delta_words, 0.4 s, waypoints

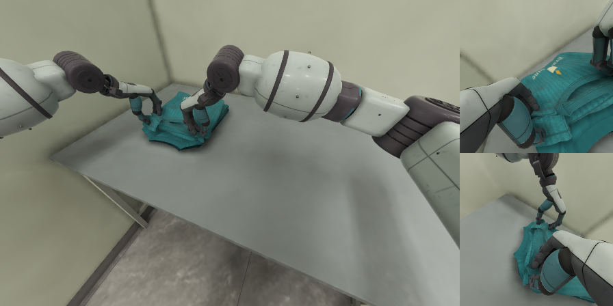R -114 349 451, 0 100 -1, -84 1 54, 15, tips 22 40 153, 30 75 155, 6 76 154. L -325 352 558, 4 99 9, -38 10 -92, 41, tips 21 -27 153, 29 -89 154, 6 -88 154. Base. Head 2 46. Camera 1223, 0 72 70, 100 0 0

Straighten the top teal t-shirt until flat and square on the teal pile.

R right 0 tipaway 0 close 1t500500500i499500499m500499500 L down 1 tipaway 0 open 13t500506500i501494500m500493500 B500500500
